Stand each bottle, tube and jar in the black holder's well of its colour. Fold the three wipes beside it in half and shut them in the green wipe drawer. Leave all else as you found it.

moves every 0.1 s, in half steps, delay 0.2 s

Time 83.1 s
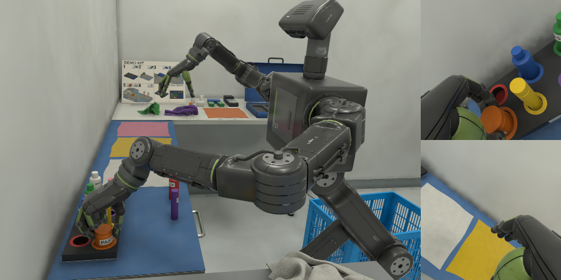C519 R471565577499600500401499483096t515488623i521606624m504606625r487607622l472604602e544551629 L443617421500600500599500517033t515478624i524431625m507430625r490457556l478458551e532562382

hold
hold
L502498499
hold
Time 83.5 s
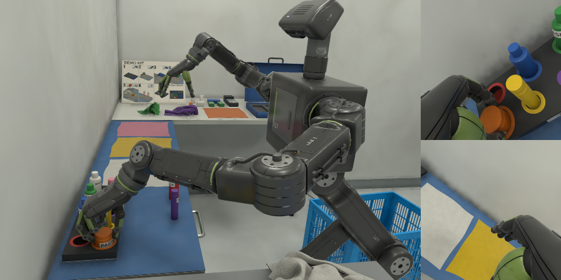C519 R471565577499600500401499483096t515488623i521606624m504606625r487607622l472604602e544551629 L443619421500600500599500517033t515478624i524431625m507430625r490457556l478458551e532563382

Lt500492499i500504499m499505499
Lt500497500i500502500m500502500
Lt500501500i500499500m500499500
Lt500503500i500496500m501496500
Lt500504500i500494500m500494500
Lt500510500i500489500m500489500r500502504l500502504
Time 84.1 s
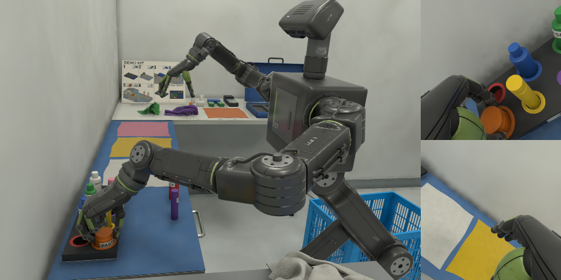C519 R471565577499600500401499483096t515488623i521606624m504606625r487607622l472604602e543551629 L443619421500600500599500517036t515480625i524430626m506429626r490457556l478458551e532563382

Lt500507500m500492500r500501504l500501503
Lt500504500r500502507l501502506
Lr500500504l500501503
Lt500499500r500500503l500500503
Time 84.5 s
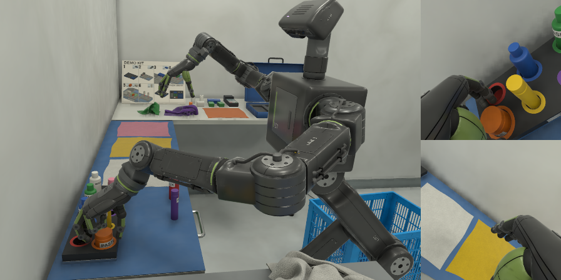C519 R471565577499600500401499483096t515488623i521606624m504606625r487607622l472604602e543551629 L443619421500600500599500517054t515488625i524419626m507419626r490458560l478459554e532563382

Lr500500502l500500502
Lr500501503
Lr500500502
Lr500500501l501500501
L502496499
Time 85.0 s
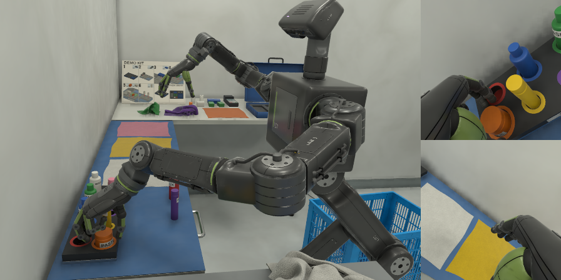C519 R471565577499600500401499483096t515488623i521606624m504606625r487607622l472604602e543551629 L443619421500600500599500517054t515488625i524418625m507419626r490460565l478460558e532563382

L502484499
L502470499
L502454499
L502444500
L502436500
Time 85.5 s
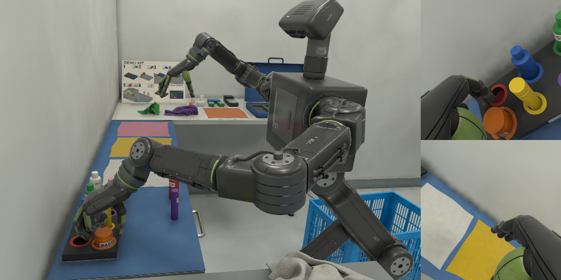C519 R471565577499600500401499483096t515488623i521606624m504606625r487607622l472604602e543551629 L443616421500600500599500517054t515488625i524418625m507419626r490459566l479460559e532562382

L502434499e499464498
Re498500500 L502456499e498474500
hold
hold
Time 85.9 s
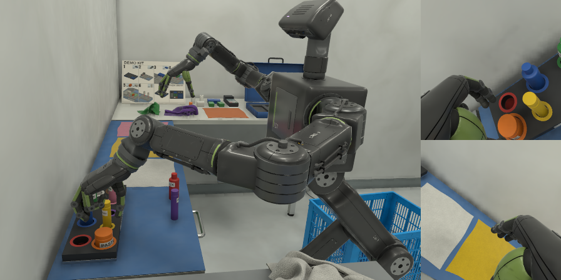C519 R471565577499600500401499483096t515488623i521606624m504606625r487607622l472604602e543552629 L443603421500600500599500517054t515488625i524418625m507419626r490459566l479460559e532556381

L500500498
L503496503
L512482519
L523470541
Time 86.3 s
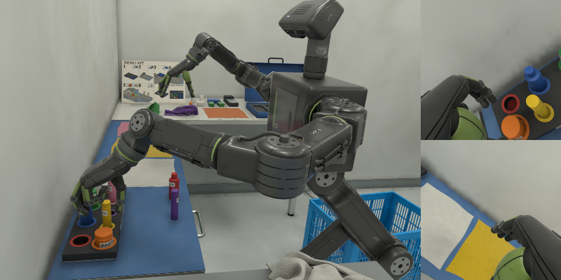C519 R471565577500600500401500483096t515488623i521606624m504606625r487607622l472604602e544551629 L443602421500600500599500517054t515488625i524418625m507419626r490459566l479460559e532555381

L533472558
L538484569
L541492576
L541496576
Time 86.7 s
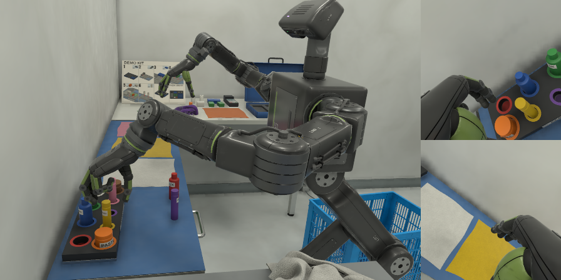C519 R471565577499600500401499483096t515488623i521606624m504606625r487607622l472604602e544551629 L447597429500600500599500517054t515488625i524418625m507419626r490459566l479460559e531553382

L541498576
L541498576
L541498574
L541500576
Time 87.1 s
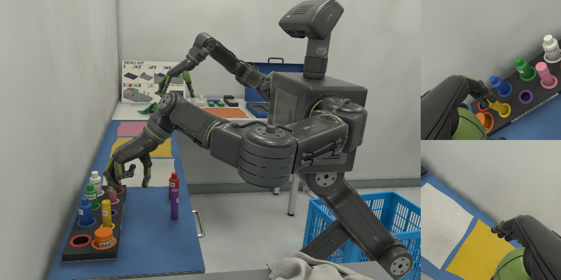C519 R471565577500600500401500483096t515488623i521606624m504606625r487607622l472604602e544551629 L456596446500600500599500517054t515488625i524418625m507419626r490459566l479460559e526552387

L541500576
L542498577
L541498574
L541498574
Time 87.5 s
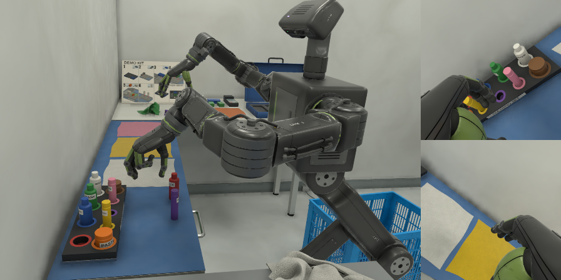C519 R471565577500600500401499483096t515488623i521606624m504606625r487607622l472604602e543551629 L464597463500600500599500517054t515488625i524418625m507419626r490459566l479460559e518552395

L541500574
L540504570
L533520558
L524536543
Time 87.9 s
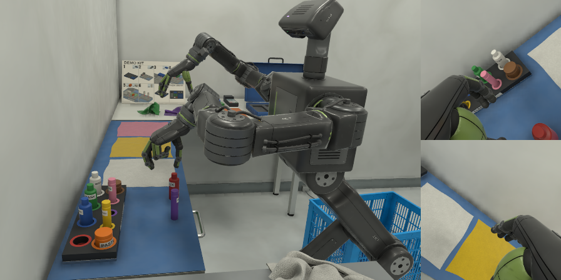C519 R471565577499600500401499483096t515488623i521606624m504606625r487607622l472604602e543551629 L472596479500600500599500517054t515488625i524418625m507419626r490459566l479460559e510551407

L513546522
L507550506
L502546499
L502540499
